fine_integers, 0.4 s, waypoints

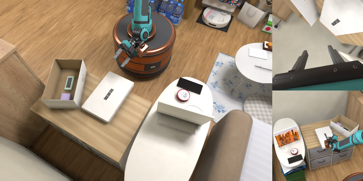R 648 152 744, 96 -13 -24, -12 60 -79, 63. Camera 1209 577 1580, -45 -24 -86, -48 88 0
64783,15173,74390,-7492,17243,-7627,6287

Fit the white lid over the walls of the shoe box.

60848,19356,61801,-9290,15261,-12966,6287
